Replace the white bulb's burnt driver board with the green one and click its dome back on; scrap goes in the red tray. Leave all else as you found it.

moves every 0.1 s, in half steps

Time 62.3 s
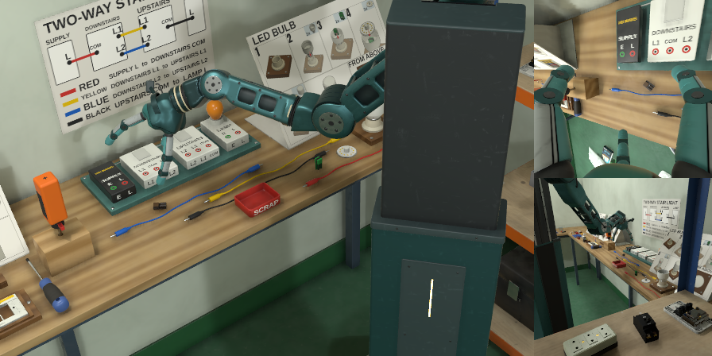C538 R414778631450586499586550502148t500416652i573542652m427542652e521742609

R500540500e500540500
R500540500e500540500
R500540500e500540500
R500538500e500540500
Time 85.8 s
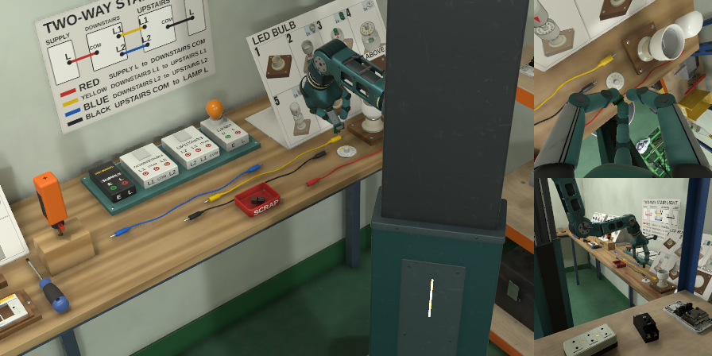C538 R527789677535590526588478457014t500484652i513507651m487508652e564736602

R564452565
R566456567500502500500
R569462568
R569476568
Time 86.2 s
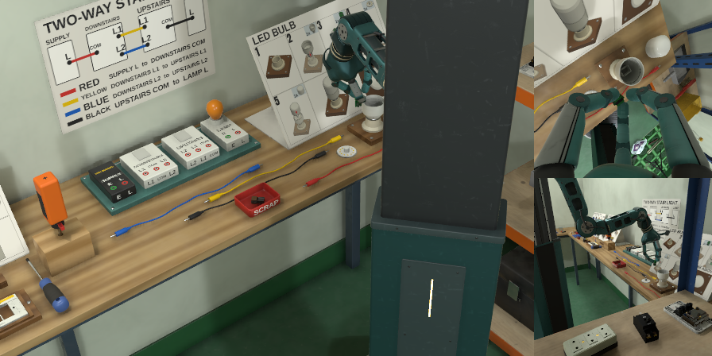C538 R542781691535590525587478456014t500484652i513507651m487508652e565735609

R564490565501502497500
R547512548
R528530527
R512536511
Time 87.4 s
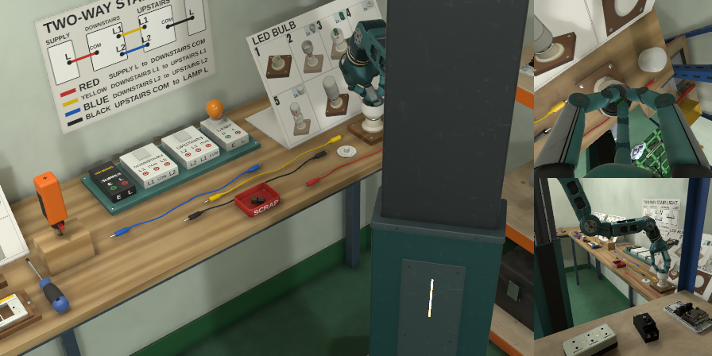C538 R551791700536590525587478455014t500484652i513507651m487508652e566734615

hold
hold
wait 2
R497500499
hold
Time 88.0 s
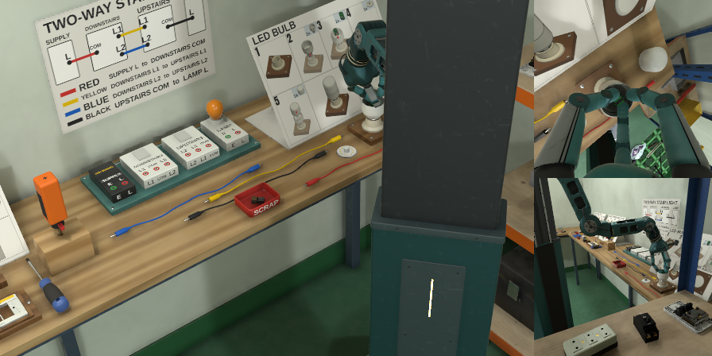C538 R551792700536590525587478455014t500484652i513507651m487508652e566734615

hold
hold
hold
hold
hold
R500498500
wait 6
R502500499
hold
hold
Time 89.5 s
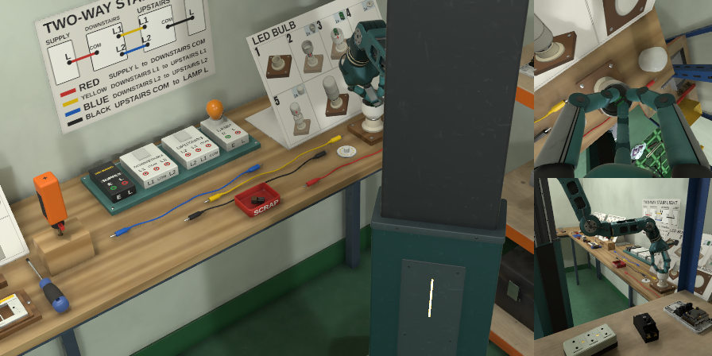C538 R551792700536590525587478455014t500484652i513507651m487508652e566734615

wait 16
Rt500501500m501499500
Rt500501500m501500500
Rt500499500i501501500m499500500
Rt500498500i502501500m498501500
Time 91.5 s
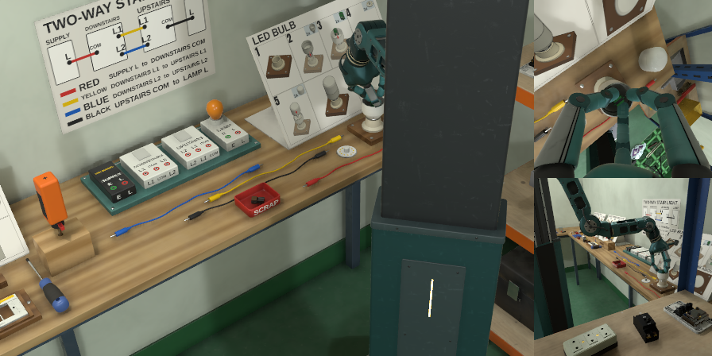C538 R551792700536590525587478455015t500484653i513507651m486508653e566734615

hold
hold
R500500500
Rm498501500
hold
hold
Rm498501500
hold
hold
R499502498m498501501
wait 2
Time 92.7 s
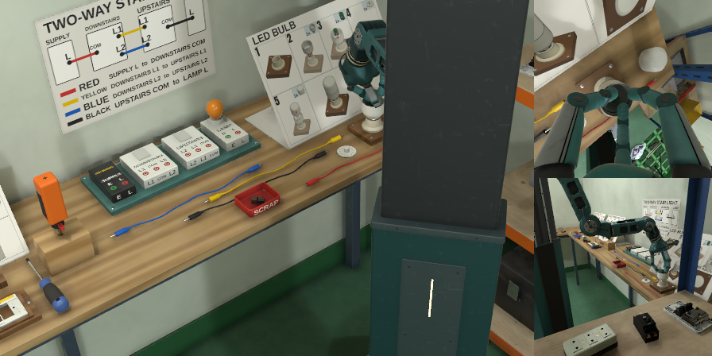C538 R551792700536590525587478455018t500482652i514508651m485509652e566734615

R500486500497498503500
R500470500496494506500m497502502
R499462498490486509500t500499500m498501501
R496468493485478511500i501501501m500500501
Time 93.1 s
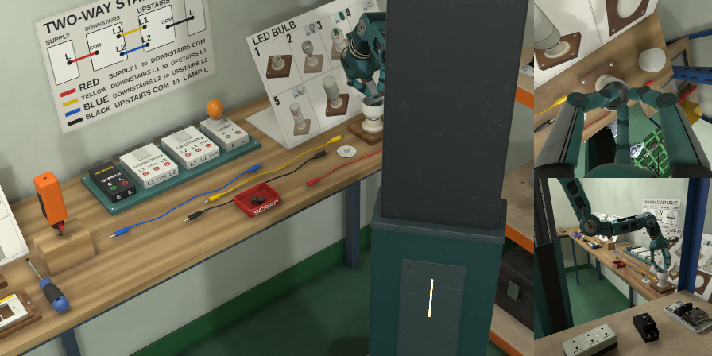C538 R550787699531592523590480461020t500482652i514508651m483510653e567733616

R490476489484476514500m501500500
R486488484484476514500i502501501
R486496484487480511500m501500499
R487498487490486508500
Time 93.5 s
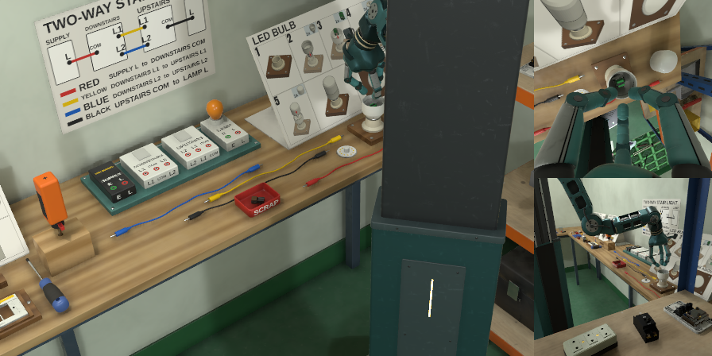C538 R547784696519597518597485479021t500481652i516509652m483510653e568733618

R493500492
hold
R500500500498500501500
hold
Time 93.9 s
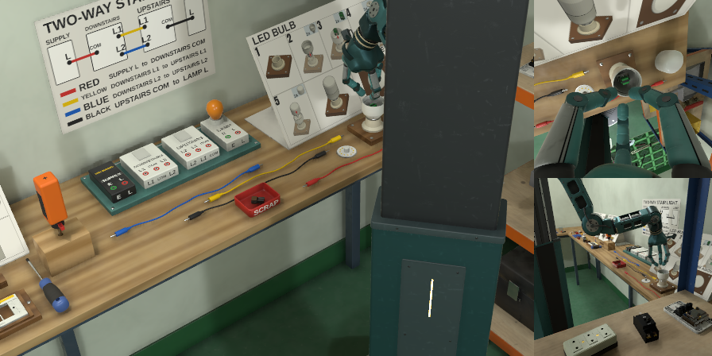C538 R546784695517597515597486482021t500481652i516509652m484509652e568732619

hold
hold
R489502485497494503500
R475504468492486507500
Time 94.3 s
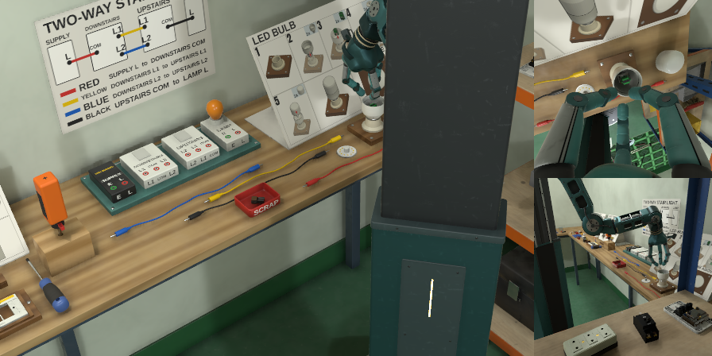C538 R546784694515598515598487484021t500481652i516509652m484509652e568732619

R461506452487480511500
R452508444484476514500
R453518446480474515500
R459532452482474514500
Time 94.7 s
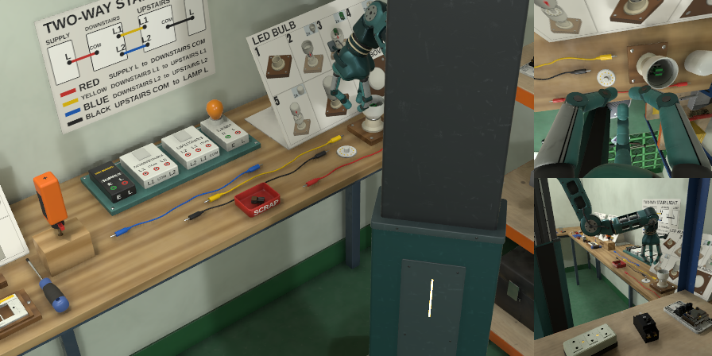C538 R536786683505600505600495501021t500481652i516509652m484509652e568733617

R470558466489484510500
R480580477
R491580486
R498562494
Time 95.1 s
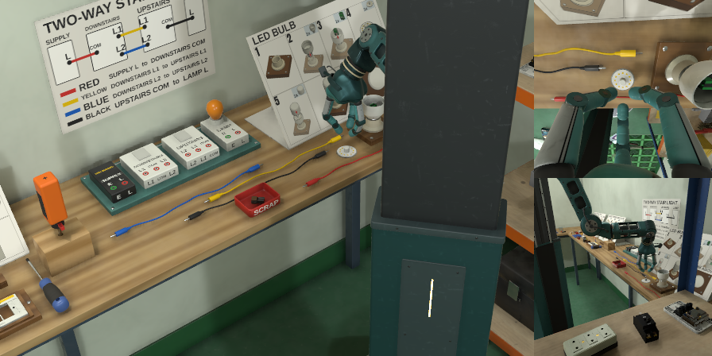C538 R531801677500600500600500509021t500481652i516509652m484509652e567733616

R500534500
hold
hold
hold
hold
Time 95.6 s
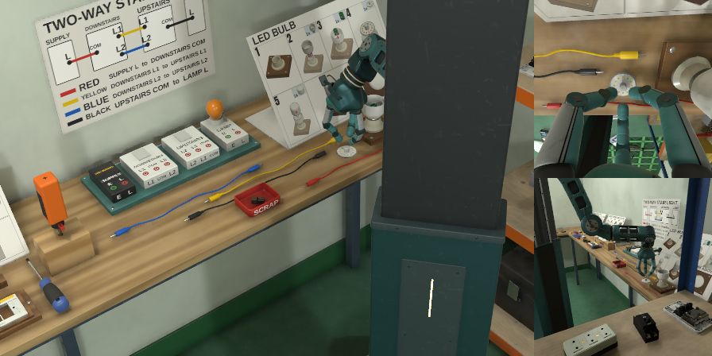C538 R531805677500600500600500509021t500481652i516509652m484509652e567733617

R501516502
R501534502
R501538502
R501530502
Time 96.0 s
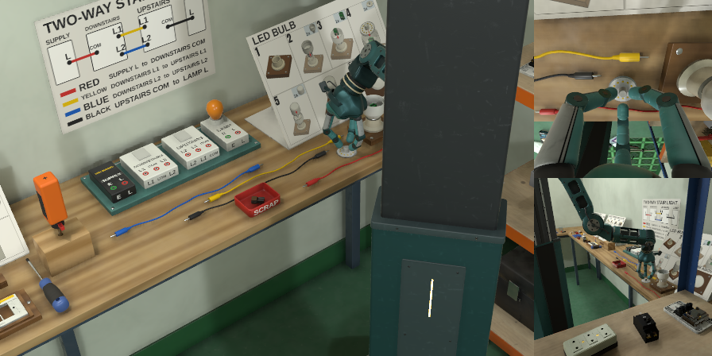C538 R531811678500600500600500509021t500481652i516509652m484509652e566732619

R500518500
hold
hold
Rt500503500i498499500m502499500
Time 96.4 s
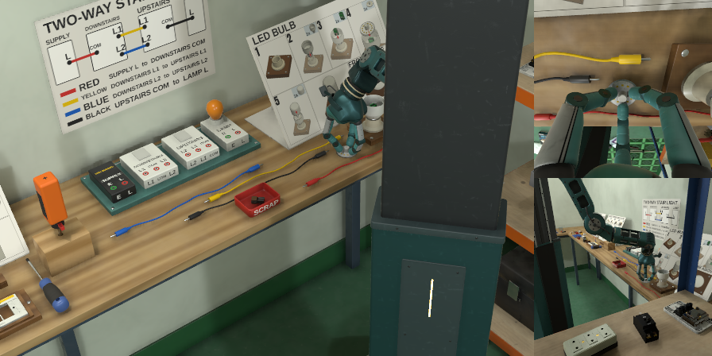C538 R531813678500600500600500509021t500481652i516509652m484509652e566732620

Rt500505500i496498500m504498500
Rt500505500
Rt500505500i496497500m504498500
Rt500505500i495497500m504498500
